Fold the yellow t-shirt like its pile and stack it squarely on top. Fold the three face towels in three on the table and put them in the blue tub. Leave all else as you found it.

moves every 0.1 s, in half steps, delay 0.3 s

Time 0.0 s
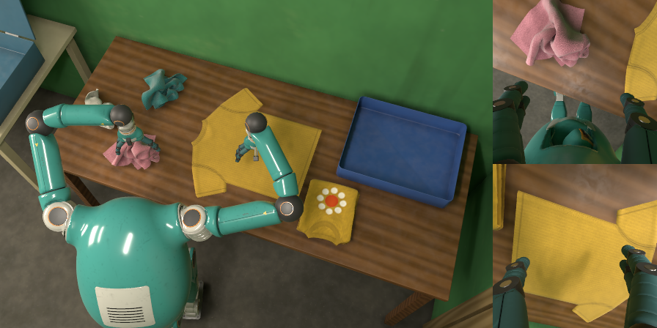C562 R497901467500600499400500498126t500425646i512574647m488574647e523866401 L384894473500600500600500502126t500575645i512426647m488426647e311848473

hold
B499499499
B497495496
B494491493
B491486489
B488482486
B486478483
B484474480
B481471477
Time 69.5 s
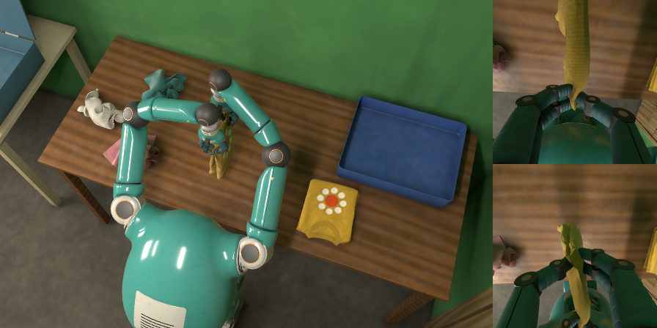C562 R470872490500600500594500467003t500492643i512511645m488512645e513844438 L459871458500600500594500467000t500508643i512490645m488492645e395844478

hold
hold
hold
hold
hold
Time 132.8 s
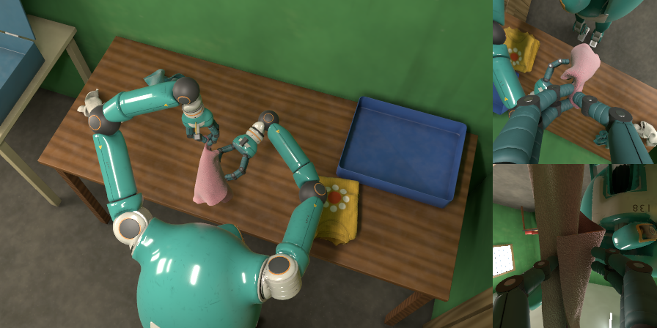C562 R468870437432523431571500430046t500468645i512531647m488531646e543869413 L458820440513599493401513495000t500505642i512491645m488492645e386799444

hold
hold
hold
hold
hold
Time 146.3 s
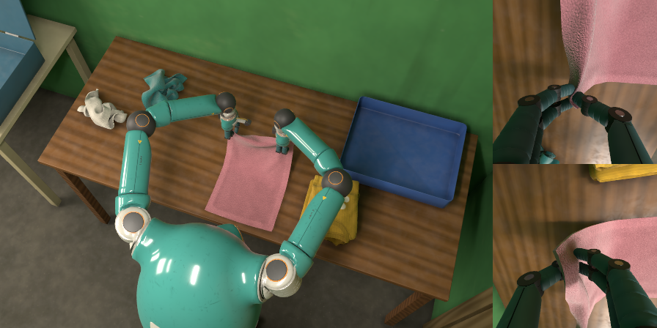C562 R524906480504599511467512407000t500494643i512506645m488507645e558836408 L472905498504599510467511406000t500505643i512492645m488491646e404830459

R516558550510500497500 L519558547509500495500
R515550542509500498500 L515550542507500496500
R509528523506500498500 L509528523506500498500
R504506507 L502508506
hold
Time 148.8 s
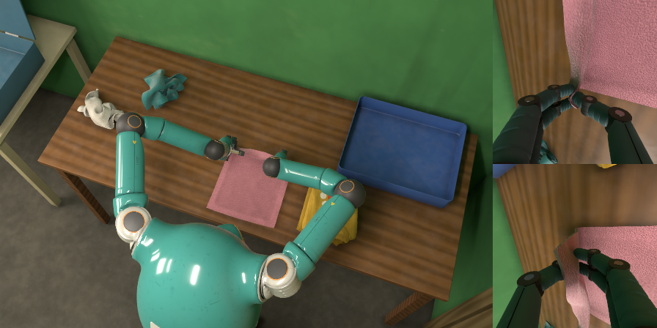C562 R521921469519583552472556422000t500494643i512506645m488507645e568841402 L469920487518584552472555421000t500505642i512492645m488491646e395833459

R494536484507500496500 L493534480506500498500
R496536483507500496500 L493536480509500498500
R495532485506500498500e494524502 L494532481507500496500
R498522491504500499500 L497520487
R499506498
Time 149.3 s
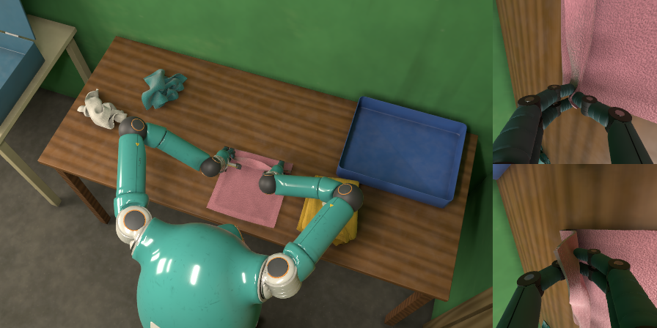C562 R519930464521578559474563427000t500494643i512506645m488507645e568849402 L467928480521579558474562426000t500505642i512492645m488491646e395840460

hold
hold
hold
R499500493496500501500t500515492i500488494m500488494 L499500498497500503500t500486492i500513494m500514493
R497502487490500503500t500502497i500499498m500499498 L498502494493500504500t500499498i500503498m500504497
R495502485488500505500t500488502i500511501m500511501 L496502493491500505500t500513502i500491500m500491500
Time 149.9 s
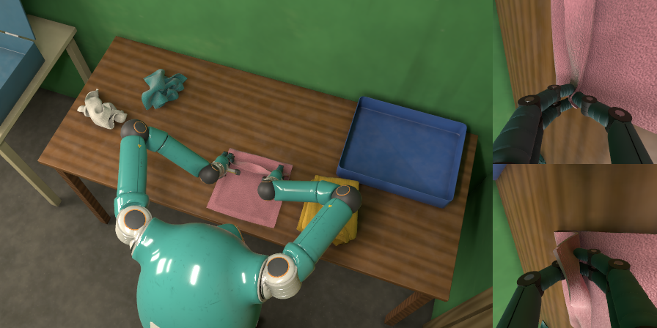C562 R519933462522576561474565428000t500494643i512506645m488507645e567853402 L466932478522577560475564427000t500505642i512492645m488491646e395845461

R497502487488500505500t500483503i500516502m500515502 L495504491488500505500t500518503i500487501m500487501
R497502487488500505500t500482503i500517502m500516502 L497504490488500505500t500519503i500485501m500486501
R495502485488500502500t500490501i500509501m500508501 L497502490488500505500t500510502i500491501m500492501
R497502484488500502500t500497500 L498502491490500506500i500497500
R497502484488500505500 L496502493488500505500t500499500
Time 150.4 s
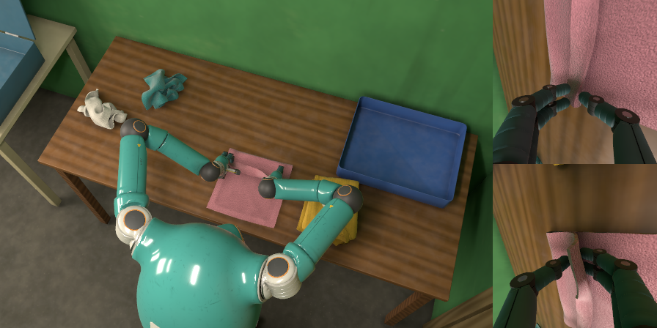C562 R518934459519582554472557423017t500482645i512517646m488517646e568851401 L465933476519582554473557423017t500517644i512483646m488483646e395843461

R497504484482500507500e502484499 L495504488482500507500t500499500
R494504484475500508500i500499500 L493504485478500508500
R494502484474500509500 L493504482475500511500
R493504482474500509500 L493504482472500511500
R494504484474500509500 L494502484474500509500
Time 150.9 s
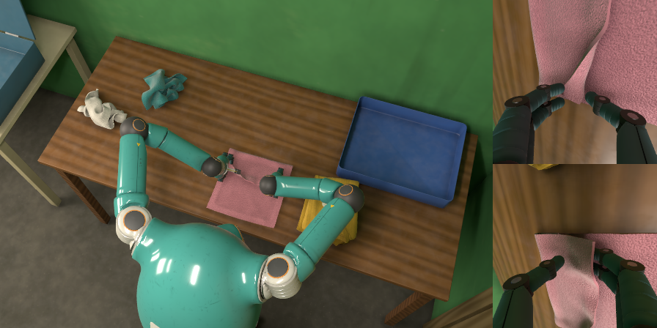C562 R517935454515589542470545416029t500476645i512523646m488522646e568849401 L464933473514589543470545416028t500523645i512478646m488478647e396841461

R494504484474500509500 L494504484475500508500
R492502481480500507500 L492502481480500507500
R492500478488500505500 L492500478488500505500
R493500477490500503500 L492500478493500504500e503492500
R493502477490500503500e500494500 L492502478490500503500
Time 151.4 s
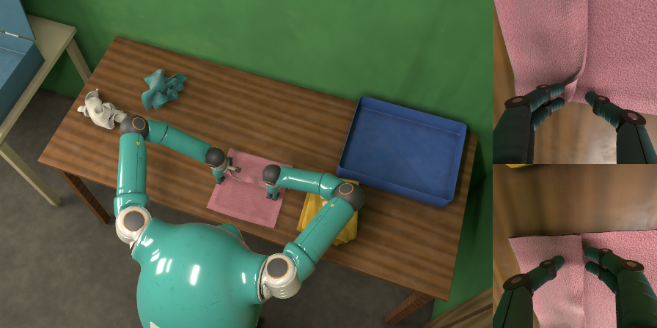C562 R515936449507598520467521408028t500477645i512522646m488522646e568847401 L462935468507598521467522408028t500523645i512478646m488478647e397838460

R492502478491500502500 L492502478490500503500
R492500478493500504500 L492500478491498502500
R492504475490500503500 L491504477491498505500
R492500475491500502500t500496500i500504500m500504500 L492500478493500504500t500504500i500496500m500496500
R491490474493500504500 L491490474493500504500
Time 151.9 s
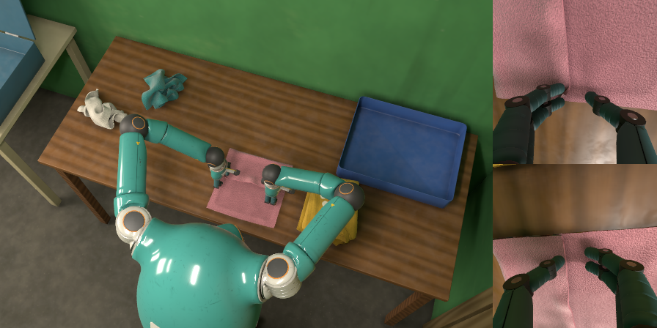C562 R513936443504599511467512407028t500477645i512522646m488522646e568846401 L460935462504599512467512407028t500523645i512478646m488478647e397836460

R490480469494500502500i500504500m500503500 L488480468494500502500
R488474468494500502500 L489474465494500502500
R487474466494500502500 L487474466493500501500
R490476467493500501500 L488474468493500501500
R490478467493500501500 L488478468494500502500
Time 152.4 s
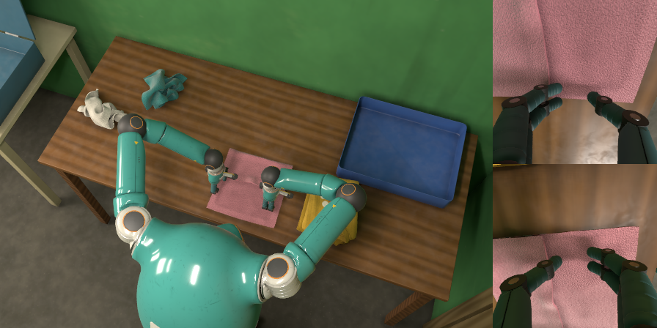C562 R510934435502600504466505406036t500473645i512525646m488526646e569845400 L457932454501600505467505406035t500527646i512474646m488474647e396835460

R493488467 L491488465
R497498466 L496500464498500501500
R500506466 L499508464
R501506470e508496494 L498508467e514500501
R502504480 L499504477
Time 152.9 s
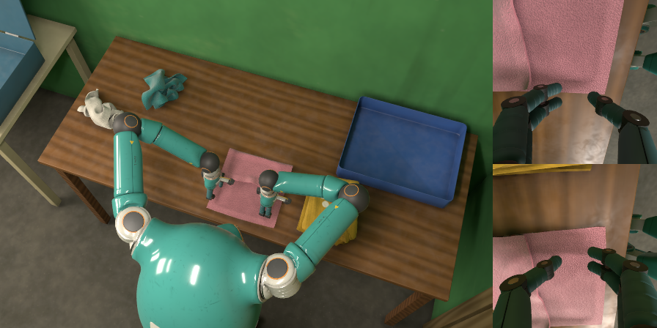C562 R508929426500600500466500406036t500473645i512526647m488526646e571842399 L455927445500600501467501406036t500527646i512474646m488474647e393832459

hold
hold
hold
R500510500500498500500 L497510503
R500520500 L495520504
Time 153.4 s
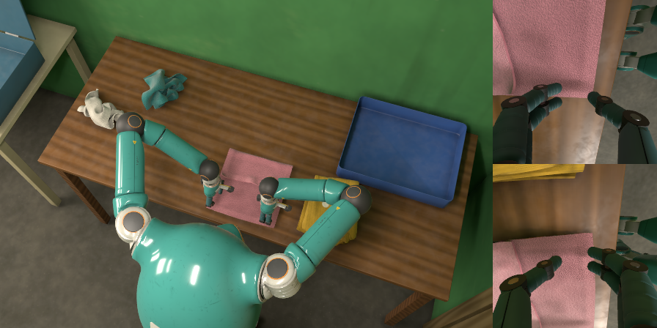C562 R508929421500600500466500406036t500473645i512526647m488526646e572842397 L455928439500600501467500406036t500527646i512474646m488474647e395832459

R500526500500498500500 L494524502
R500524500500498500500 L496524501
R502524499 L496524501
R502524499 L498522501
R500524500 L500522500
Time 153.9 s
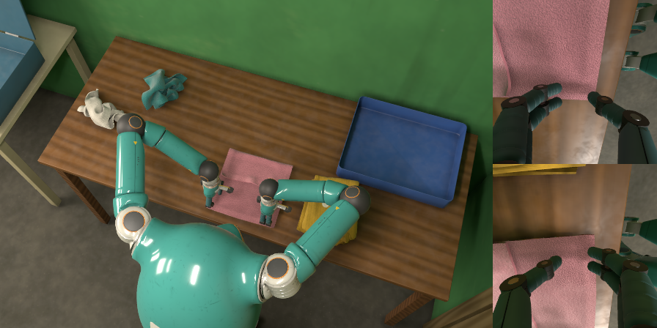C562 R508934421500600500468500405036t500473645i512526647m488526646e572845398 L454933440500600501467500406036t500527646i512474646m488474647e395835460

R500522500 L502522499
R500512500 L500514500
hold
Li500500501
Rm500501501
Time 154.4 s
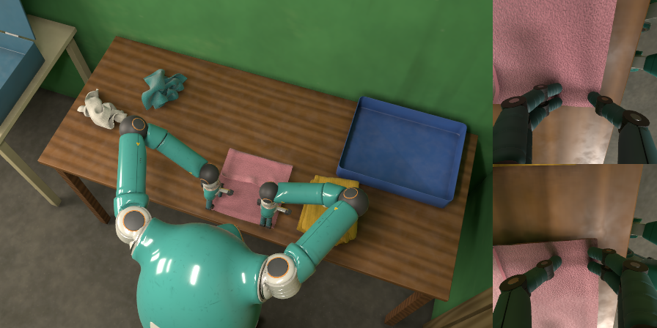C562 R508939420500600500468500405036t500473645i512526646m488526646e571849398 L453938440499600501467501406036t500527645i512474646m488474646e396839460

R501506502t500503500i500498501m500499501 Lt500498500i500502500m500502500
R501506504t500508498i500495499m500495499 L501508502t500493498i500504499m500505499
R502506506t500516495i500488497m500489497 L501508504t500485496i500510498m500511498
R504506507t500524491i500481494m500481494 L502506506t500478492i500516495m500517495
R504506507t500520492i500483495m500483495 L501506504t500479492i500517495m500517495
R502502506t500514495i500487497m500487497 L501504504t500485494i500514496m500514496
R501500504t500508498 L501502504t500492498i500509498m500509498
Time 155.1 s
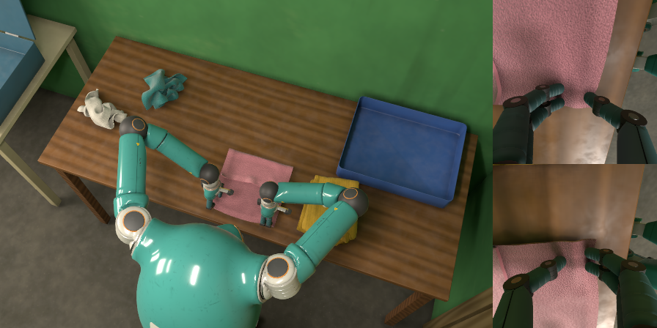C562 R508939421500600499468499405019t500483642i512519644m488519644e571849398 L454938440500600501467501406021t500518643i512479645m488480645e396839460

R502500506i500493499m500492499 L501500504t500494499i500507499m500507499
R501502507t500509497i500492498m500490498 L502502506t500492498i500508499m500508498
R502502509t500510496i500491497 L502502509i500509498m500509497
Rt500512495i500489496m500488496 Lt500489496i500510497m500510497
R502504506t500514493i500488495m500487495 L501504507t500488495i500511496m500511496
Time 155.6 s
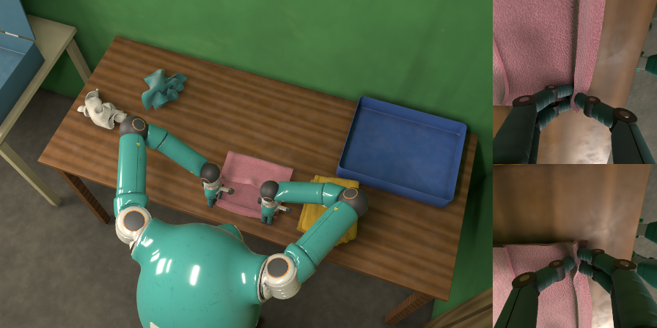C562 R509940422500600500468500405002t500492641i512510643m488511644e571849398 L454938441500600501467500406000t500507640i512490643m488490643e396839460

R504504507m500486495 L502504509t500487494i500512495m500512495
R504504507t500514493i500487495 L502504509t500486493i500513495m500513495
R504504507 Lt500485493
Rt500515493 L501504504
Rm500485494 Lm500514494
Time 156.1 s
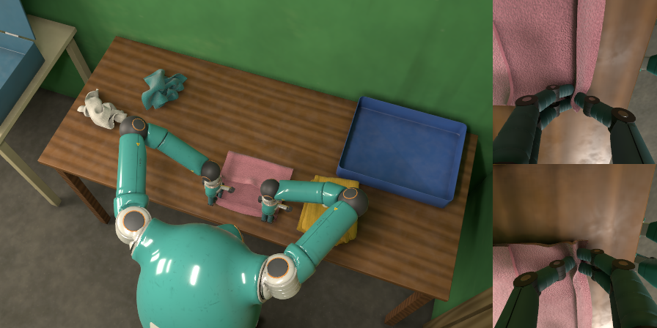C562 R509940423500600500468500405001t500492642i512509644m488511644e571849398 L455938443500600501467500406000t500507641i512491644m488491644e396839460

Li500513494
Ri500486494 Lt500484492
Rt500515492 L501506504i500514494
hold
hold
Rt500516492
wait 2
R501490504 L500490506
R501474507500502500500e500478500 L501476510
R501464507e502470499 L503466510m500515493
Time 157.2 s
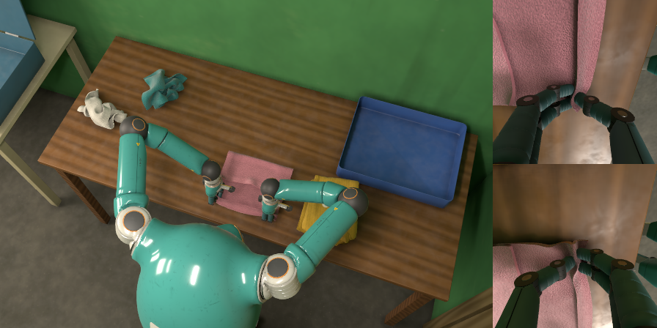C562 R509939424500600500468500405001t500492642i512509645m488511645e571849398 L455938443500600501467500406000t500507642i512491645m488491645e396839460

R501462507500502500500m500484494 L502464509i500515493
R503462513498502501500i500486494m500484493 L505462515496500501500m500516493
R507460523494500502500 L509458523494500502500e498470494
R509460526491500502500t500517491m500484493 L509460526494500502500t500484491
R511460528491500502500i500485494 L511462528493500504500
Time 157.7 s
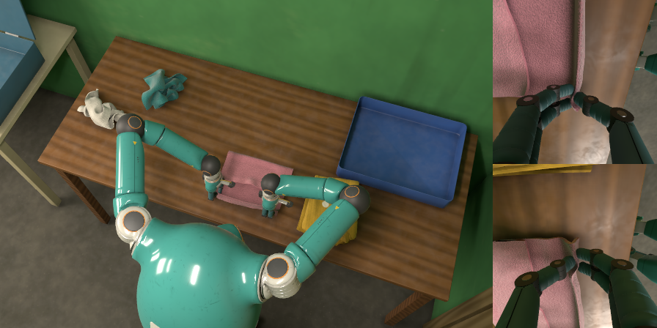C562 R509932426500600500466500406001t500492642i512509645m488511645e572844398 L455931445500600500467500406000t500506642i512491645m488491645e394835460

R511468535493500504500 L511472535491500505500
R515476545491500505500i500485493 L516478544490500503500
R517482548490500503500m500483493 L517482548490500503500
R517484548488500502500 L517484548490500503500
R515496548490500503500 L516496547490500503500
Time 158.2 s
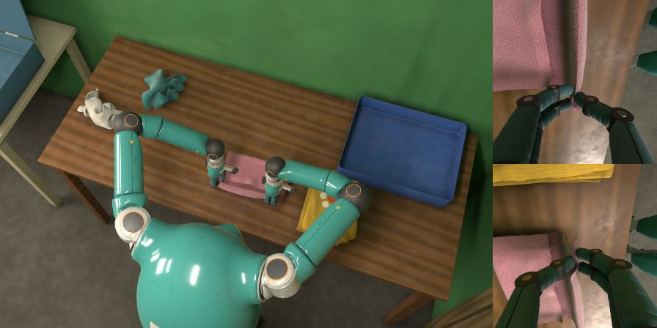C562 R512922434497600493466492406000t500492643i512508645m488510645e571839398 L458921453497600493467493406000t500506642i512491645m488491645e394829459

R515510548490500503500t500518491m500483492 L516510547488500505500
R517518548488500505500 L519518547488500505500
R517518548490500503500i500485493 L519518547490500503500e541526505
R514522538491500502500 L514522538493500504500
R509528529493500504500 L509528529494500502500
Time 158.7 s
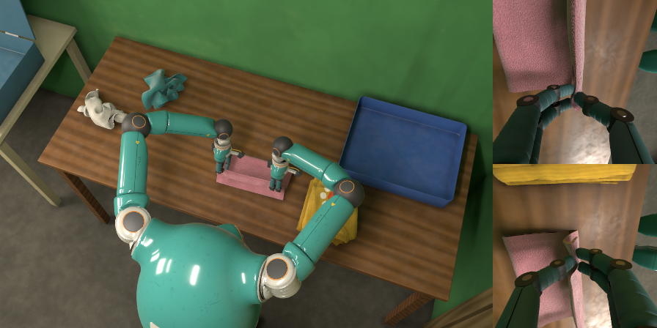C562 R517921447494598482467481408000t500492643i512508645m488510646e567841402 L462920466493598483467481407000t500507642i512491645m488491645e399833460

R508530525494500502500 L508532525494500502500
R508530525494500502500t500518490 L509530523493500504500
R508530525494500502500 L509530523494500502500
R508528522494500502500 L508528522494500502500
R505516515 L506518513
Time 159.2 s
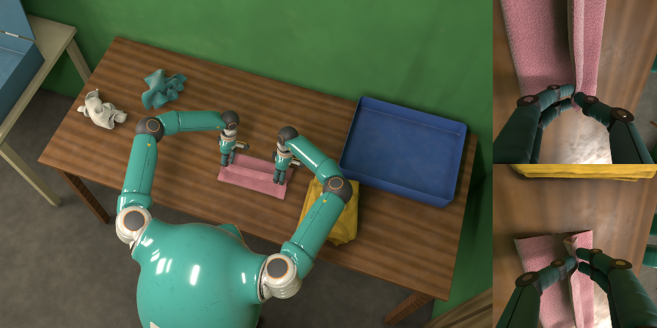C562 R520927456491596475468473409000t500492643i512509646m488510646e560848408 L466926475490596475468473409000t500507642i512491645m488491645e409841461

Lt500483491
hold
hold
R500506500 L500504503502500499500
R501510502502500499500 L501508507503500497500
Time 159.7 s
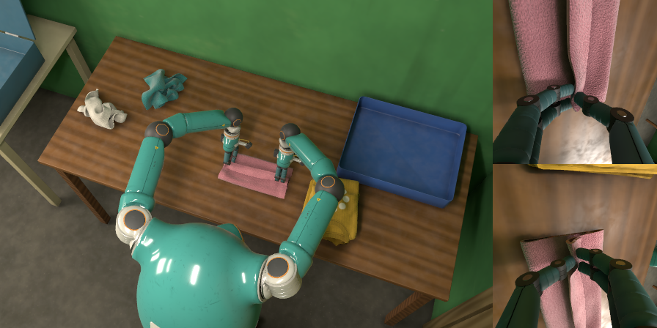C562 R521932459490595471468470410000t500492643i512509646m488510646e555853411 L467931479489595472468470410000t500507642i512491645m488491645e415848460

R501512502503500497500 L501510507
R500510503504500499500 L502508506504500499500
R502508506507500499500t500510495i500491496m500489495 L504506507506500498500t500491495i500508496m500509496
R503504510509500498500t500496500i500503499m500502499 L503504510509500498500t500505501i500496500m500497500
R506502513509500495500t500486502i500512501m500510500 L503502510509500498500t500515503i500488501m500488501
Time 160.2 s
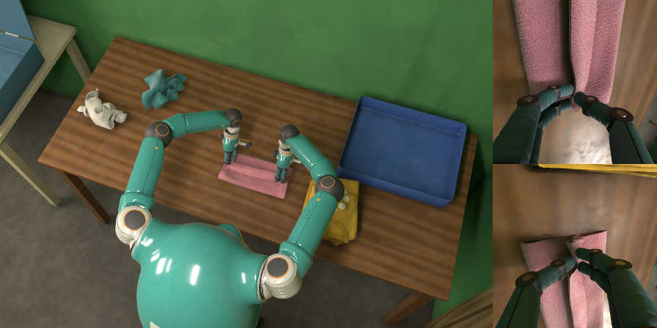C562 R521934460491596473468471410000t500492643i512509646m488510646e555854411 L467932480490596473468472410000t500506642i512491645m488491645e415848460

R505500515509500495500t500484502i500514501m500512500 L505502512509500495500t500517503i500487501m500486501
R503500513509500498500t500486502m500511501 L505502512509500495500t500516503i500489502
R505502512509500498500t500494501i500505501m500505501 L503502510509500498500t500507501i500495501m500495501
R505502512509500498500t500499500 L503500510509500498500t500501500m500499500
R506502513510500497500t500501500 L505500512510500497500
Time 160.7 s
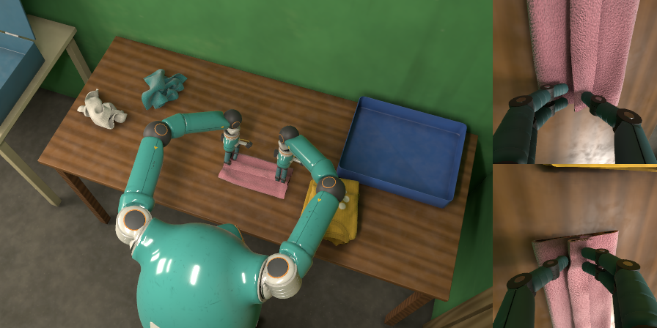C562 R522935463493598480467479408023t500479645i512519646m488519646e555853410 L468933483493598481467480408022t500520645i512481646m488481646e414848460

R506500516507500496500i500499500m500499500 L505500515507500496500
R506500519507500496500t500503499i500496499m500496499 L506500519507500496500
R507500520509500498500t500506498i500494498m500495498 L507500520509500498500
R507500520509500498500t500504499i500495499m500496499 L508500519509500498500
R507498520506500498500i500498500 L508500519507500496500
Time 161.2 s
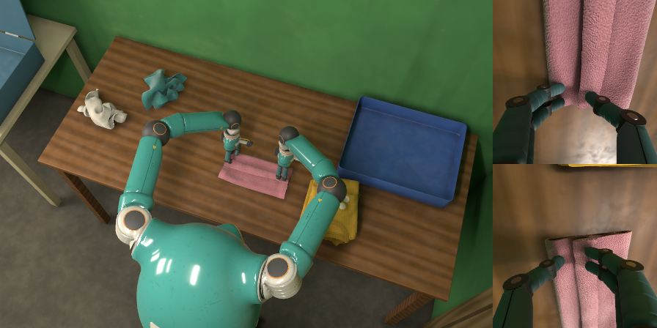C562 R524935467496599488467487407028t500477645i512522647m488522647e556852410 L470933487496599488467488406028t500523645i512478647m488478646e413846460

R507500520506500498500t500496502i500504501m500504501 L508500519506500498500
R507500520509500498500m500504501 L507500520506500498500
R507500520509500498500 L507500520509500498500
R507498520507500496500 L506500519509500498500
R506500519507500496500 L508500519507500496500
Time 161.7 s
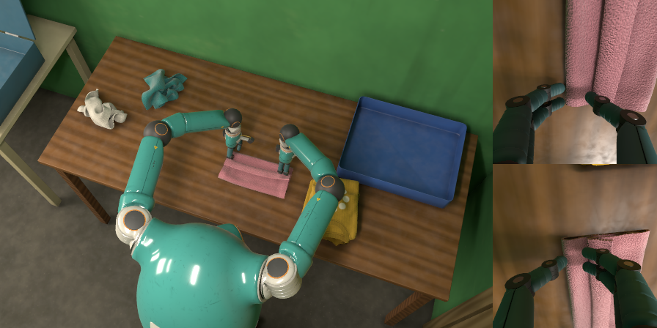C562 R526935473498600495466494406023t500479645i512519646m488519646e555852411 L472933492498600495467495406028t500523645i512478647m488478646e414847460

R506500519509500498500 L507500520507500496500
R508496519507500499500 L506496519507500496500
R507480515506500498500 L505480515506500498500
R503462510506500498500 L503462510504500499500e498470501
R501452507506500498500e506464498 L504452507504500499500
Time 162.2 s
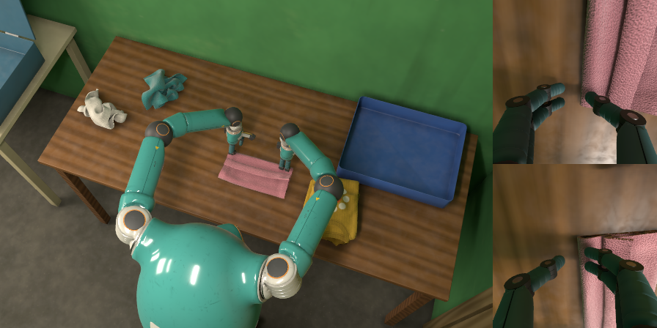C562 R528935478501600502466502406027t500477646i512521646m488522646e554852411 L474933498500600502467502406028t500523645i512478647m488478646e415847460

R501456504e504468499 L502456506504500499500
R501470504 L501470504
R500496500500500500500
hold
hold
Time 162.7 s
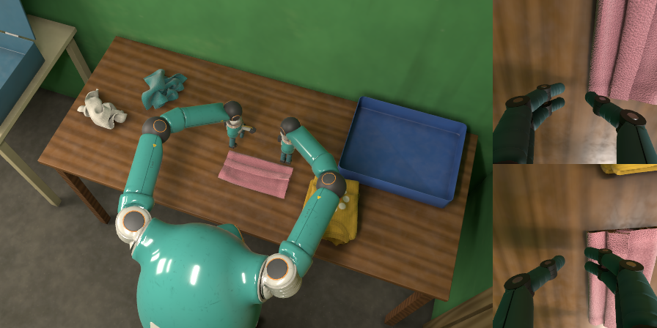C562 R529925481502600506467507406027t500477646i512521646m488522646e555846411 L475923500502600507467507406028t500523645i512478647m488478646e414840460

R485504476t500505500i500496500m500496500 L498504470t500496500i500504500m500504500
R470508455t500504499i500498500m500498500 L496508443502500499500t500495500i500505500m500505500
R465508446502500499500t500511496i500492498m500492498 L494508431t500499500i500501500m500501500
R465510446t500503499i500498499m500498499 L493510430t500494498i500505498m500505498
R466510448t500509497i500493498m500493498 L493510430500500500500t500499500i500501500m500501500
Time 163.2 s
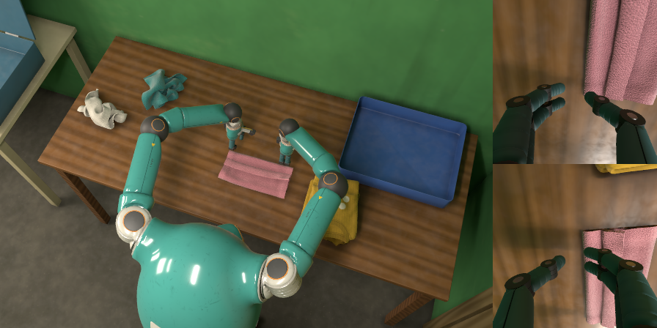C562 R526925476502600507467507406022t500480645i512519647m488520646e558844409 L474924494502600507467508406023t500520645i512480647m488481646e411838460

R463510447500500500500t500497502i500501501m500501501 L494510431t500494498i500505499m500505499
R465508446t500502500i500497500m500498500 L493508433501500502500t500490497i500508498m500508498
R466510450502500499500t500495502i500503501m500502501 L495510436t500487495i500511497m500510497
R480514470i500502501m500502501 L498514460500500500500t500504502i500498501m500497501e504494499
R494518490m500502501 L498520486i500494502
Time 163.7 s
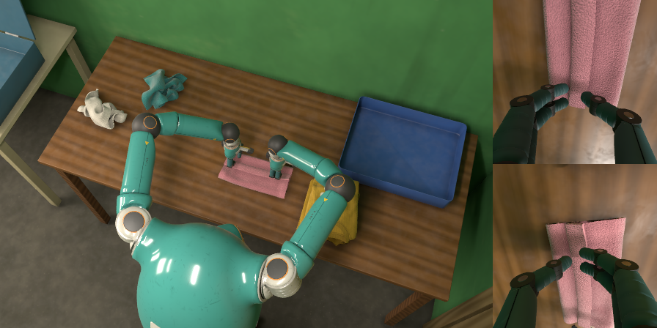C562 R517928463503600508467508406012t500486644i512515645m488515645e561843407 L473926478502600508467509406015t500516644i512484646m488484646e407835460

R500522500t500498501 L500522500
R501520502 L501520502
R500512500 L500512500
hold
hold
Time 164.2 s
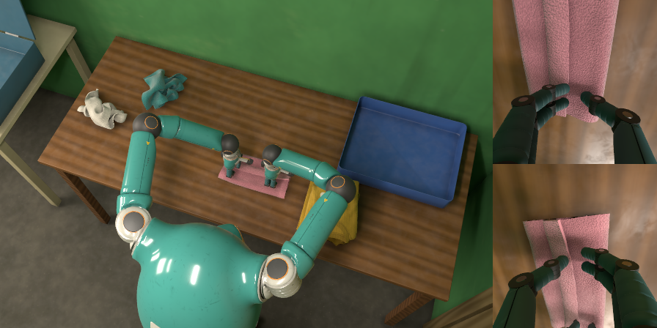C562 R513932458503600508467509406018t500482645i512517647m488517646e562844407 L472931470502600509467509406016t500517645i512484646m488484646e408834460

hold
R500510500 L500508500
R500518500 L500518500
R500522500 L500522500
R501518502 L501518502
R500512500 L500512500
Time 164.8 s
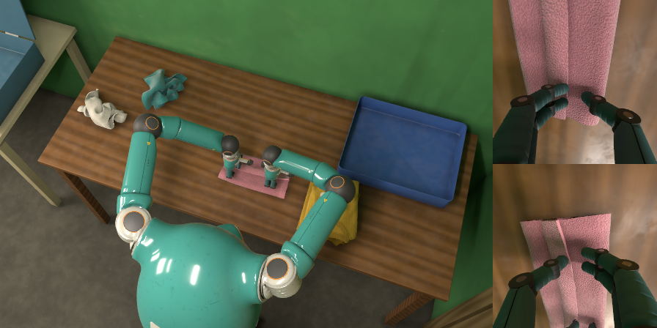C562 R513933458503600508467509406018t500482646i512517647m488517646e561845407 L472932470502600509467509406017t500518645i512483646m488483646e408836460

hold
Lm500499501
hold
Rt500497500i500503500m500503500 Lt500503500i500496501m500496501
R501504504498500501500i500504500m500504500 L500506503t500504500i500495501
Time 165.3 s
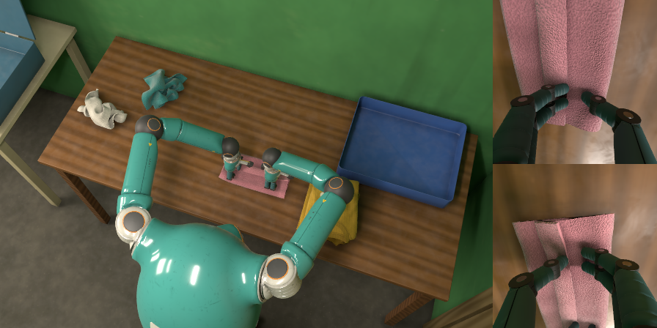C562 R513937458503600508467509406018t500482645i512517647m488517646e561847407 L472935470502600509467509406017t500518645i512484646m488483646e409838460

R502504506497500503500t500495500i500506500m500506500 L502506506497500500500t500506500i500493501m500494501
R502504506496500501500t500493501i500507501m500507501 L504504507496500501500t500508501i500492501m500492501
R502504506t500491501i500508501m500508501 L502504509t500509501i500491501m500490501
R501502507498500501500t500490501i500509501m500509501 L501504507498500501500t500510501i500489501m500488501
R502502506498500501500t500489500i500510500m500510501 L501504507498500501500t500510501i500488501m500487501
R502504506497500500500t500488500i500511500m500511501 L501504507t500512501i500486501m500486501
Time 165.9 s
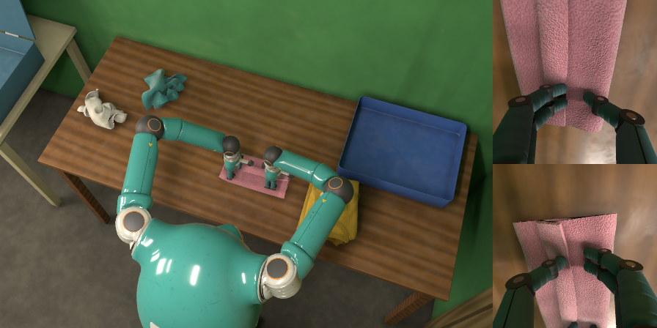C562 R513937459503600506467507406024t500479645i512521646m488521646e561848407 L473936471502600507467507406023t500521645i512481646m488482646e409839461

R504504507497500500500t500487501i500511501m500511501 L501506507497500500500t500513501i500487500m500485501
R504504507t500487502i500510501m500511501 L502506509t500513501i500488500m500484501
R504506507t500487501i500510500m500511500 L502504509498500501500t500514500i500488500m500482501
R502504506498500501500i500508500m500509500 L501504507m500484501
R503504503i500505500m500505500 L501504504498500501500t500513500i500492500m500486500
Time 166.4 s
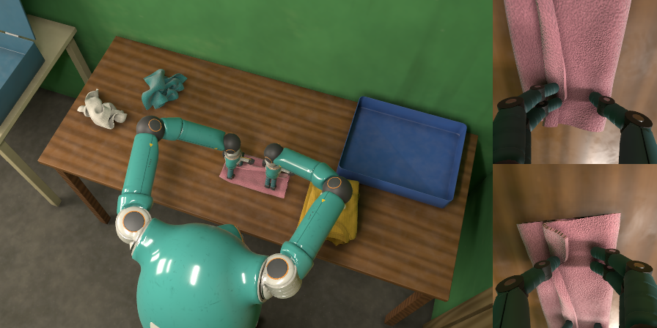C562 R514937460502600505467505406046t500468645i512531646m488531647e560848408 L473936473502600506467506406042t500530645i512468646m488473645e410839461

R503504503497500500500t500503500i500498500m500498500 L500504503t500505501i500497500m500494500
R502502506t500512499i500491500m500491500 L501504504498500501500t500490500i500509500m500509500
R502502506t500519497i500486498m500486498 L501504504t500479497i500517499m500519499
R502502506 L502504506498500501500t500474494i500521497m500523497
R504502507t500505499i500496499m500496499 L501504507t500484497i500513498m500514498
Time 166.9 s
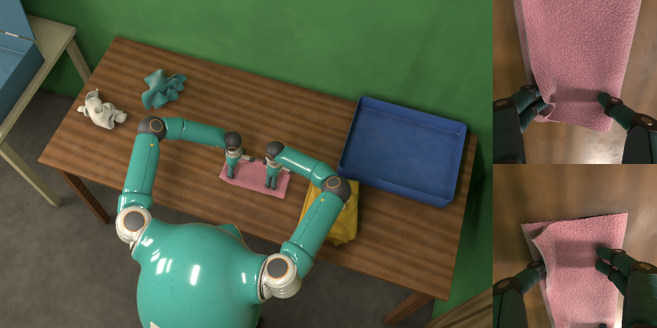C562 R514937462501600503467503406057t500462645i512536646m488536646e559849409 L474936475501600504467505406065t500540645i512458646m488457646e411840461

R504502507500500500500t500495501i500503501m500504501 L501502507t500494499m500507499
R502502506t500482503i500516502m500517502 L502502506t500505502i500497501m500498501
R501502504t500492502i500506502m500507502 L502502506t500509503i500496502m500496502
R501502504498500501500t500488501i500514501m500515501 L502502506t500520503i500486502m500485502
R502502506t500497500i500507500m500509500 L502502506497500500500t500511503i500495501m500494501
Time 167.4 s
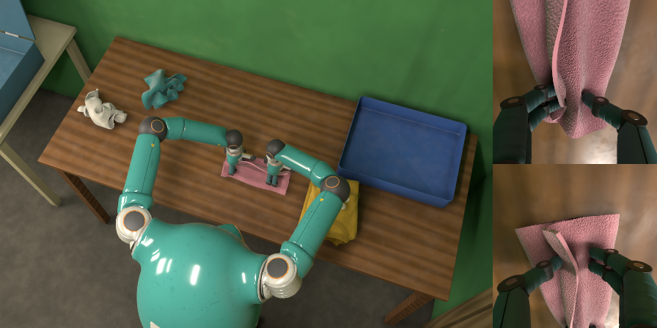C562 R515937463501600503467503406039t500472644i512529645m488528645e558850409 L474936476500600504467504406026t500519642i512476644m488476644e411841461

R502504506t500489500i500517500m500518500 L501502504t500518502i500489501m500488501
R501504504t500497500i500509500m500511500 L501502504t500511501i500497500m500497500
R501502504t500490500i500516499m500517499 L502502506t500520500i500489500m500489500
R501504504t500494500i500510499m500512499 L502504506t500512500i500496500m500497500
R501504504t500487500i500515499m500516499 L501504504t500518499i500489500m500489500
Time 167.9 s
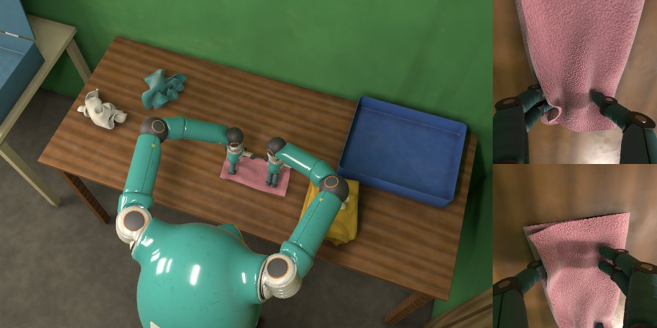C562 R516937465501600502467502406071t500457646i512545647m488544647e558850409 L475936478500600503467503406054t500536645i512465647m488465647e412842461

R502504506i500509499m500510499 L501502504t500512499i500494500m500493500
R504504507t500483499i500511499m500511499 L502502506t500519498i500484500m500482500
R502504506t500485498i500508499m500508498 L504504507t500510499i500490500m500487500
R502502506i500507500m500507499 L504504507t500515498i500481499m500478498
Rt500499500i500503500m500504499 L502502506500500500500i500484498m500482497
